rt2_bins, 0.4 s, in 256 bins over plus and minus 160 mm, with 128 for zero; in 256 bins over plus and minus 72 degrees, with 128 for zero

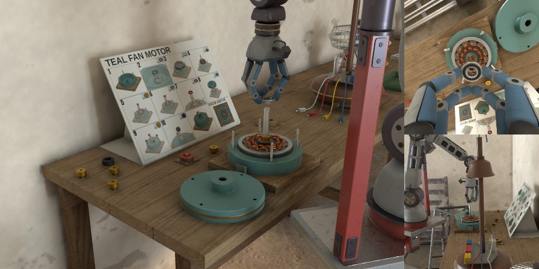R 672 181 192, 1 1 -100, -20 98 0, 33, tips 18 -24 147, 18 25 147, -18 6 141, -18 -6 141. Base. Camera -348 608 530, 90 -23 -38, -26 -97 0

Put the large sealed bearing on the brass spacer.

0 128 127 117 128 128 128 217 128 128 128 128 128 128 128 128 128 128 128 128 128 128 128
